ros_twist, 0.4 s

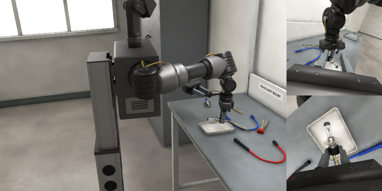R 505 95 57, -9 1 -100, 22 98 -1, 30. L 432 179 184, 57 -80 -21, -81 -58 0, 39. Base. Camera -18 -1238 763, 7 93 -37, 99 -10 -5

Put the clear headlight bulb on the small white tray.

right_twist: {linear: {x: -0.001, y: 0.006, z: -0.064}, angular: {x: 0.02, y: 0.04, z: 0.02}}
right_gripper: {position: 0.000}
left_twist: {linear: {x: 0.000, y: 0.000, z: 0.000}, angular: {x: 0.00, y: 0.00, z: 0.00}}
left_gripper: {position: 0.039}
cmd_vel: {linear: {x: 0.000, y: 0.000}, angular: {z: 0.000}}
